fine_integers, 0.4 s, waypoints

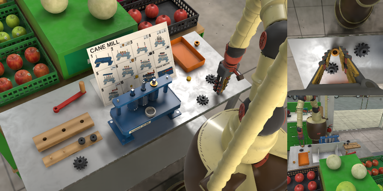R 383 -297 35, 0 1 -100, 3 100 1, 30. Base. Camera -171 591 1233, 48 -36 -80, -56 -83 3
38270,-29724,3515,-489,-31391,-81,3027,0,0,0

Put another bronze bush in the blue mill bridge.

38568,-28533,7453,-489,-31380,-87,28,2,10,4
